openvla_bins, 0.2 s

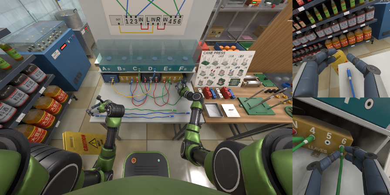R 301 -133 865, 0 -73 68, 91 -29 -31, 9, tips 0 -10 144, 12 16 147, -12 15 146. L -364 79 648, -94 20 28, 14 -53 84, 26, tips 0 22 146, 12 -21 147, -12 -21 147. Base. Head 0 55. Camera 1503, 0 -57 -82

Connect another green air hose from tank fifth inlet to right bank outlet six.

128 128 128 128 128 128 0 128 134 127 128 131 128 128 117 125 128 128 128 128 128 128 52 128 128 128 128 128 128 128 128 128 128 128 128 128 128
